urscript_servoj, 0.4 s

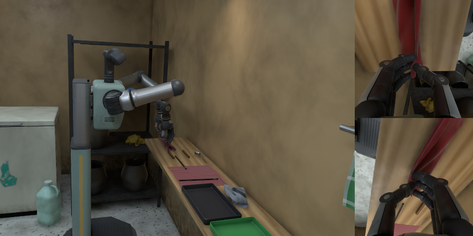R joints 108 11 -109 112 -71 5 162, 448 -4 66, 11 0 -99, 88 47 10, 0, tips 0 -6 144, 23 5 145, 0 11 148, -23 2 145. L joints 111 45 -115 124 -72 0 157, 462 205 64, 11 -1 -99, -98 18 -11, 0, tips 0 6 143, 23 -5 145, 0 -11 147, -23 -4 145. Torso joints 708. Base. Camera -91 -1903 691, 29 93 -23, 96 -29 6
servoj([1.8930, 0.1899, -1.8972, 1.9576, -1.2311, 0.0858, 2.8284]) # right
rq_move(255) # right
set_thumb([0.000, -0.006, 0.144]) # right
set_index([0.023, 0.005, 0.145]) # right
set_middle([0.000, 0.011, 0.148]) # right
set_ring([-0.023, 0.002, 0.145]) # right
servoj([1.9343, 0.7794, -2.0042, 2.1662, -1.2538, 0.0038, 2.7387]) # left
rq_move(255) # left
set_thumb([0.000, 0.006, 0.143]) # left
set_index([0.023, -0.005, 0.145]) # left
set_middle([0.000, -0.011, 0.147]) # left
set_ring([-0.023, -0.004, 0.145]) # left
set_torso([0.708])
set_base([0.000, 0.000, 0.0000])

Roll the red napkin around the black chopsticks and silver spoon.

servoj([1.8815, 0.1745, -1.9148, 2.0352, -1.2148, 0.0166, 2.8425]) # right
set_thumb([0.000, 0.001, 0.140]) # right
set_index([0.023, 0.002, 0.145]) # right
set_middle([0.000, 0.002, 0.144]) # right
servoj([1.9158, 0.8001, -2.0166, 2.2454, -1.2402, -0.0791, 2.7591]) # left
set_thumb([0.000, 0.001, 0.141]) # left
set_middle([0.000, -0.004, 0.144]) # left
set_ring([-0.023, -0.005, 0.145]) # left
